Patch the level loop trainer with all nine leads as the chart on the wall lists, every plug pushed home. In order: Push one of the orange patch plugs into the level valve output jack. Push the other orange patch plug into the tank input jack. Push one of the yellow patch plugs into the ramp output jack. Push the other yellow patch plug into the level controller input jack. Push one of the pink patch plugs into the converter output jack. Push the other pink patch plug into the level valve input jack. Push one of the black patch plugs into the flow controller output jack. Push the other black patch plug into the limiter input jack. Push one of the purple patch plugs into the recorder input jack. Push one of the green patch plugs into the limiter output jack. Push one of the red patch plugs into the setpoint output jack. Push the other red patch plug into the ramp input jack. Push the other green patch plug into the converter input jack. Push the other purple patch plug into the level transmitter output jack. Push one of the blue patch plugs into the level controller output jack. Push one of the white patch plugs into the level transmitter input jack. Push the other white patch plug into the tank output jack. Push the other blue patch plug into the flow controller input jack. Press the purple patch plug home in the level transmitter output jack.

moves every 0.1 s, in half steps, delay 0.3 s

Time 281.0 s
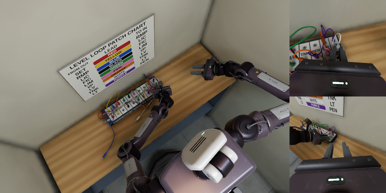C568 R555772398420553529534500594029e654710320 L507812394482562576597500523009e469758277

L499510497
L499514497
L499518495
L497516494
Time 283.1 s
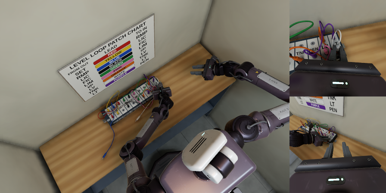C568 R555772398420553529534500594029e654710320 L507817395482561577597500523009e471759278

R469500478485504503500 L499496497500500500511
R444502461466512503500
R424502444447518504500 L499494495
R410504436435524504500 L501484487
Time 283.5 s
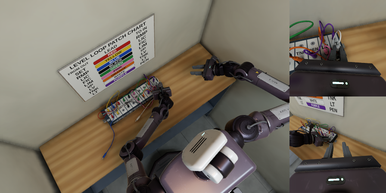C568 R555772398420553529534501594029e654710320 L507817395482561577597500523009e471759278

R405508433432526502500 L502474476
R406510432429528498500 L509454457
R407512433430530497500 L512432440500502500508
R407516430430532494500 L504420426500504500500
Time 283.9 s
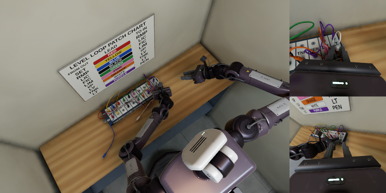C568 R538773388421559518545536582029e650709329 L507816394482561577597500523020e470759277

R408520431432532491500e414486582 L487420419500506500500e469500478
R409522434432532486500e404486578 L459432419503510499500e435504425
R410528436433534484500e397494570 L433448420504514498500
R410534436435536481500 L416458421503514499500
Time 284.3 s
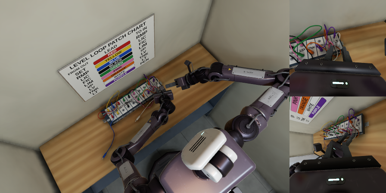C568 R520776375424564504558566547029e637707347 L509805384483561577598500522028e459760270

R416548433435536476500 L417446427504514498500
R425570438437536473500 L424436428506516497500
R434594443438538467500 L429420431509516496500
R501498498500500500500 L502498497500500500500
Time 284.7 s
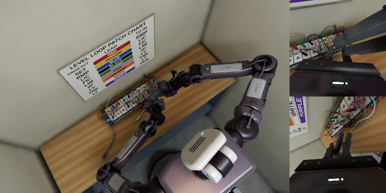C568 R499780362428569487570572494027e616705362 L497794367488562578599500515028e444760250

R529492517523490509500 L533500523502496497500
R530492515 L530500524
R513498498511494504497
hold
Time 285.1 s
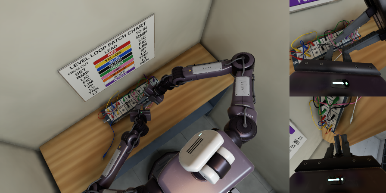C568 R481783351433568471572550451026e601709367 L479793352494563578600504505028e436756233

L495496497
R499506497501500498510 L488496489
L478494478
R507504500501500498505 L457490459503500499500
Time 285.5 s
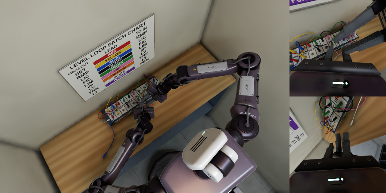C568 R485781353431568474571557460029e604708366 L484793356492563577600504507028e438757237

L437486441
R501496498502500501500 L422480427503502499500
L411472423504502498500
R492504493497502498500 L409468422504502498500
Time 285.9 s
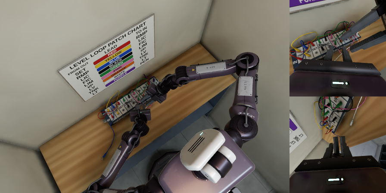C568 R485782352432568474572557460031e604708366 L479792353493562578600503507028e435755230

R482512487491506495500 L411464423504502500500
R468534479479514488500 L412464424504502500500
R460558473468522479500e425530510 L412462424504502498500
R461582471458528473500e416542505 L412462424504502498500
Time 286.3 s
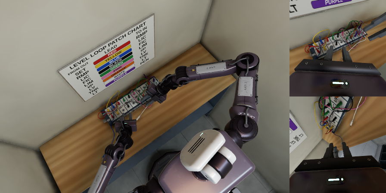C568 R485782352432568474572557460030e603709366 L461787337494560580600501506028e427738209

R467598474454532469500 L410460425504502500500
R480596482458530469500 L412460424504504500500
R493582489467524474500 L412462424
R500558496479516484500 L414464425504502500500e537426473
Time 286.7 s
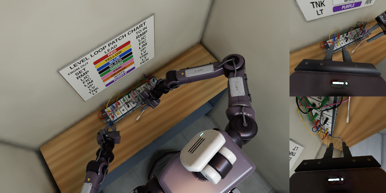C568 R476795347437571468570534437030e589715368 L438778319496557582600500504028e427712191

R501536498491508492500 L416470426505502499500
R503518499 L423484430
R503506499 L436502442503502499500
R502502501 L459516463
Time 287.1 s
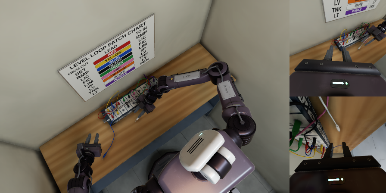C568 R472812344445573460562503421030e578726366 L421771305498555583600499503028e435689183

L482522483
L496516495
L503506499
hold
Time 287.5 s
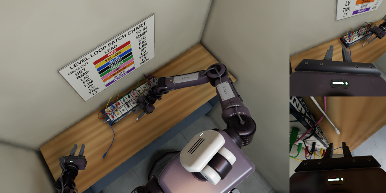C568 R472816344445573459560500420030e577727365 L404769290500553585600498501028e438684181

hold
hold
hold
R503498499
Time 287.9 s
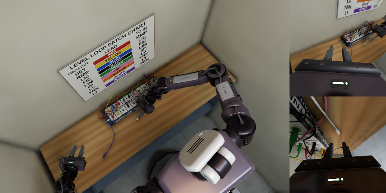C568 R472816344445573459560500420030e577727365 L403772290500553585600498501028e437685182

hold
L506498501
hold
hold
hold
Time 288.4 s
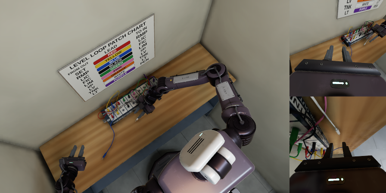C568 R472816344445573459560500420030e577727365 L403772290500553585600498501028e437685182

R502518497497500501500
R504536493497498501500
R506550494499498502500
R504552498e479524488
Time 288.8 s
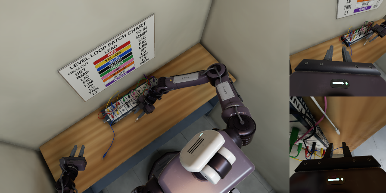C568 R472816344445573459560500420030e577727365 L403772290500553585600498501028e437685182

R503542499
R503526499
hold
R505504499500500500500
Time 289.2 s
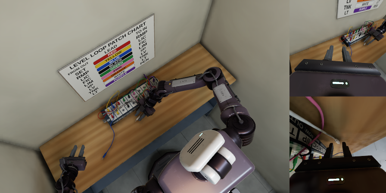C568 R473827343445572458561500421030e574733363 L403772290500553585600498501028e437685182

R504504500500500500471
L502500501
hold
hold
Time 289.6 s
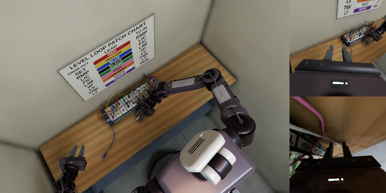C568 R472829343444571457561500421029e573734362 L403772290500553585600498501028e437685182

hold
hold
R503504499501500498500
hold
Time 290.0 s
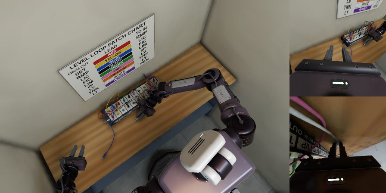C568 R473829343444571457561500421010e573734362 L403772290500553585600498501028e437685182

hold
R503486499
R504464500503500502500
R506434506517492510500
R513414510533482515500
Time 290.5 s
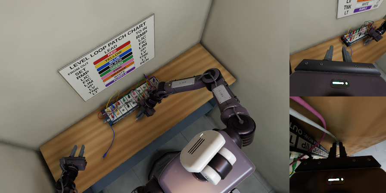C568 R473829343445572457561500421009e573734362 L403772290500553585600498501028e437686182

R517410514547476518500e531430522 L506496497502500501500
R518414517556472519500
R519416520559468518500
R520416521559468513500
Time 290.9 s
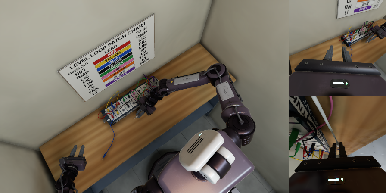C568 R473819344443573462564510424009e579726366 L403772290500553585600498501028e437685182

R523418525559468509500
R529424530561466505500
R537438544561466503500e527444497 L503498499
R544454560560468500500
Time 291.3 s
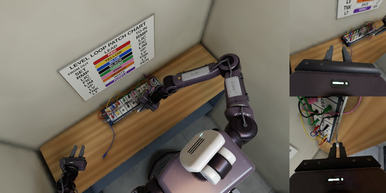C568 R477798349440578484575549457009e587711369 L403772290500552585600499501028e437685182

R548476569559468497500
R551494576561468494500
R553502579562468489500
R551502580562468485500
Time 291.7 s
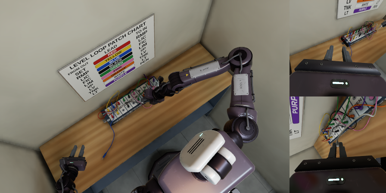C568 R485784358440580506580560503009e595699368 L403772290500552585600499501028e437685182

R538502582559468481500e522502494
R521504579559470478500e504516500
R481502561551474479500e463518511
R447498539542480483500e425506519
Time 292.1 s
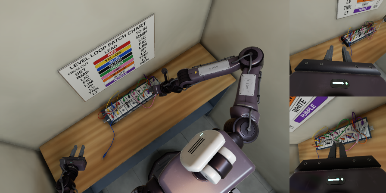C568 R496783376442576528578541548009e604697366 L403772290500552585600499501028e437685182

R446498517528488488500
R462498506
R484498500503498499500
R498498499
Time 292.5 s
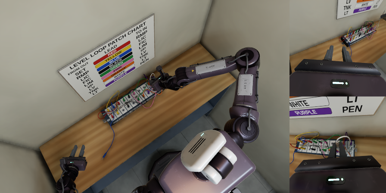C568 R495784389446572544570510570009e598699367 L403772290500552585600499501028e437685182

hold
hold
hold
hold
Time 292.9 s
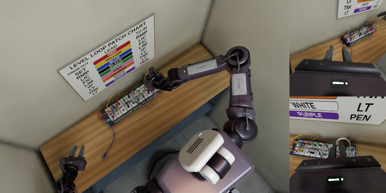C568 R487784390447570548568500574009e592699368 L403772290500552585600498501028e437685182

R503498499
hold
R506498501
R508498502
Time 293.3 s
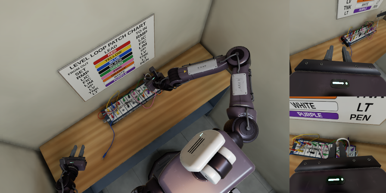C568 R487784390447570548568501574009e592699368 L403772290500552585600499501028e437685182

hold
hold
hold
hold
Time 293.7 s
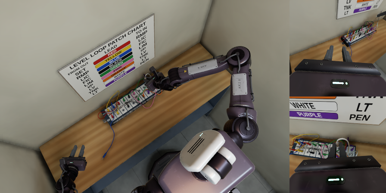C568 R487784391447570548568501574009e592699368 L403772290500552585600499501028e437685182

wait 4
R493524496
R483548493503500499500
R479558492
R478556494
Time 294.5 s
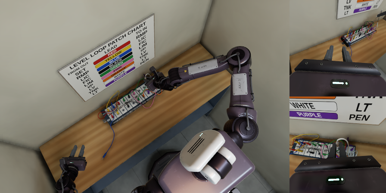C568 R488784391447570548568501574009e592699368 L403772290500552585600499501028e437685182

R479556492e457528503
R482554492e455526497
R482554492
R481554493
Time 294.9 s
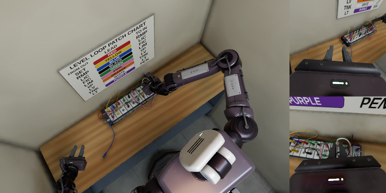C568 R482798389448570549568499574009e584705369 L403772290500552585600498501028e437685182

R481544496
R485530498
R494518499
R501512498
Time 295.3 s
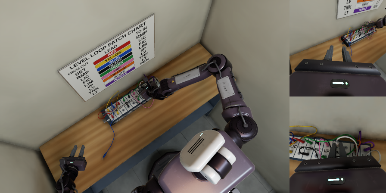C568 R477810388448570549568499574009e575712368 L403772290500552585600499501028e437685182

R504510498
R504512498
R504516498
R505520496
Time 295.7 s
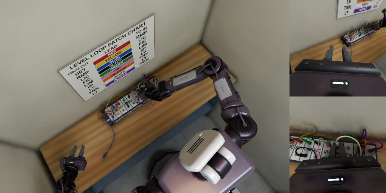C568 R475814388447570549568500574009e572715367 L403772290500552585600499501028e437685182

R506516497
R506512497
hold
R506510497498500499500
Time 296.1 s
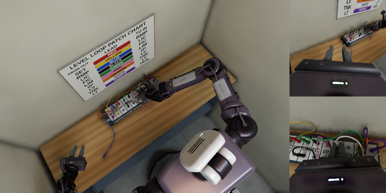C568 R475816388447569549568500573009e571717367 L403772290500552585600499501028e437685182

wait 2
R507516495
R509524496e498520496
R509528496e500526496
R510530494e505526496
